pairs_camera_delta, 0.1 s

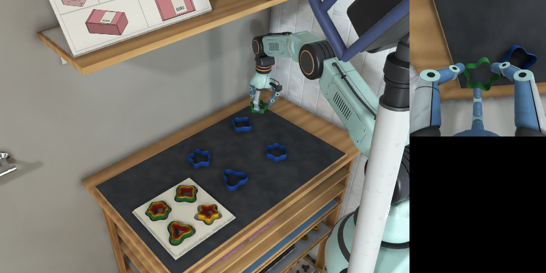R 223 -131 1587, 3 78 63, -100 6 -4, 56, tips 0 -36 147, 31 18 147, -31 18 147. Base. Camera 1823, -3 -79 -62

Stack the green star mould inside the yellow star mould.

position x=-19 y=+26 z=-40 rotation rx=-0.2 ry=-3.9 rz=-3.1 grip=-15 thumb thumb_x=+0 thumb_y=+3 thumb_z=+0 index index_x=-5 index_y=-3 index_z=-1 middle middle_x=+6 middle_y=-3 middle_z=-1 | base forward=+0 left=+0 turn_left=+0.0
